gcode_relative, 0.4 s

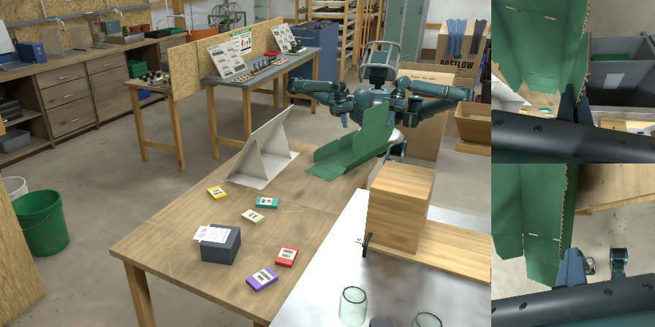R 371 -72 909, 21 31 -93, 6 -95 -31, 0. L 431 151 979, 53 -12 -84, 29 96 5, 3. Base. Camera 2272 485 1696, -75 -47 -46, -51 86 -4

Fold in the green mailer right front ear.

T1 G91 G1 X-2.3 Y-1.0 Z-1.3 A-0.6 B-0.2 C-0.2 S0.2
T2 G91 G1 X45.2 Y34.9 Z0.4 A-0.1 B-0.4 C-23.7 S0.0
